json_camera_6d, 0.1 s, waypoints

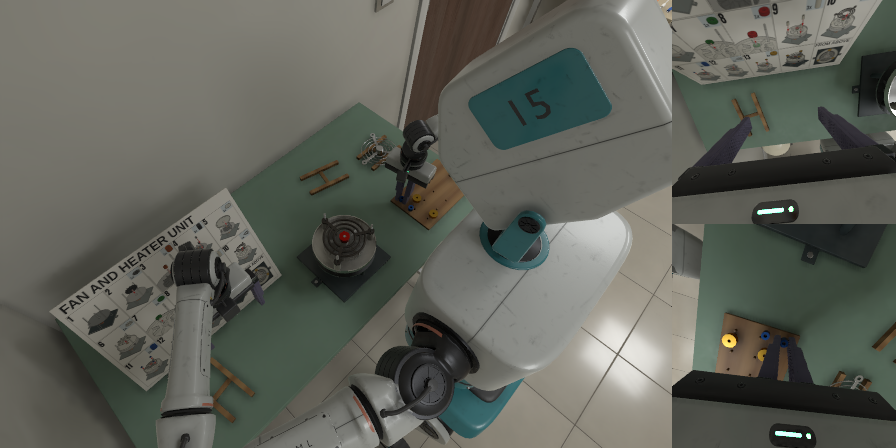R 200 -80 1164, 0 52 85, -82 -49 30, 14. L -216 205 824, 0 52 85, 70 -61 37, 124. Camera 1809, 0 -52 -85
{"right": {"position": [0.200, -0.080, 1.164], "rotation": [-0.576, 0.697, -0.427, -0.818, -0.494, 0.296], "gripper": 0.014}, "left": {"position": [-0.216, 0.205, 0.824], "rotation": [-0.711, -0.601, 0.366, 0.704, -0.608, 0.368], "gripper": 0.124}}

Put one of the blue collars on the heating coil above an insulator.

{"right": {"position": [0.122, -0.076, 1.084], "rotation": [-0.568, 0.703, -0.428, -0.823, -0.486, 0.293], "gripper": 0.000}, "left": {"position": [-0.216, 0.205, 0.823], "rotation": [-0.712, -0.600, 0.364, 0.702, -0.609, 0.369], "gripper": 0.124}}
